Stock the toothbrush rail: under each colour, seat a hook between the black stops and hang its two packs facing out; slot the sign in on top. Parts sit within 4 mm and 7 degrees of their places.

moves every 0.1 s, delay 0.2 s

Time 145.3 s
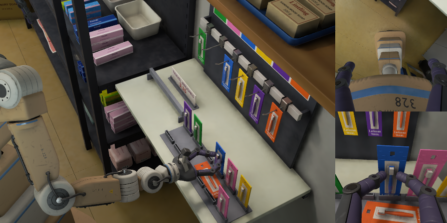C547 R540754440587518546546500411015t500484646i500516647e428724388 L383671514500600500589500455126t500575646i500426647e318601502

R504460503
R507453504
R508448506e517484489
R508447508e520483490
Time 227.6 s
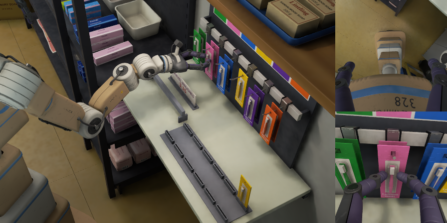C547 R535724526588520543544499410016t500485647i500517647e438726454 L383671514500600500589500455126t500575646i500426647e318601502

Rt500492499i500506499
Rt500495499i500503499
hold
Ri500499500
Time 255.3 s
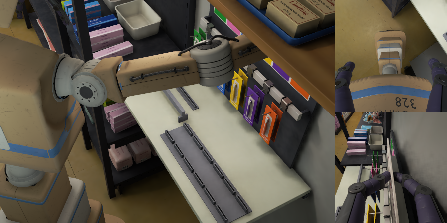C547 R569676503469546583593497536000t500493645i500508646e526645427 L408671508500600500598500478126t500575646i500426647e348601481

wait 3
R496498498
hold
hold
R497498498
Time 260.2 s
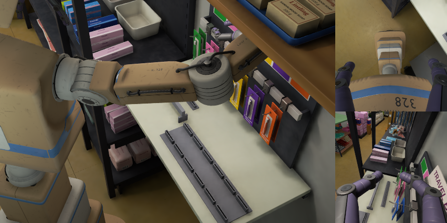C547 R542671498448537577580489560030t500477646i500523647e525647414 L408671508500600500598500478126t500575646i500426647e348601481

done
